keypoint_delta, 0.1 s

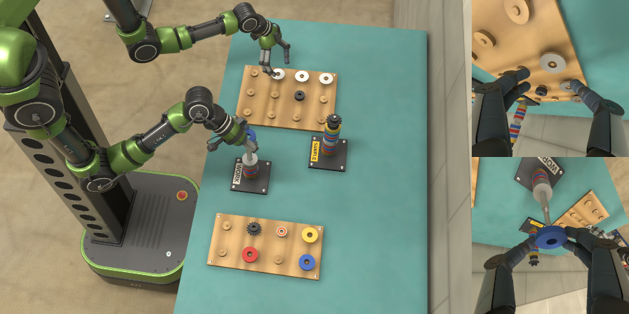R -44 1358 817, 34 87 36, -58 -10 81, 37, tips 0 -27 144, 12 28 146, -12 26 146. L 60 1548 1214, 26 88 -40, 69 12 71, 62, tips 0 40 145, 12 -39 147, -12 -39 146. Base. Camera 1604, -5 87 48, 100 6 0

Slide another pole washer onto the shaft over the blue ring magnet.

R501503500490499512507502489t500521493i500479494m500483495 L500500500497500496503501503t500498500i500501500m500501500 B500500500
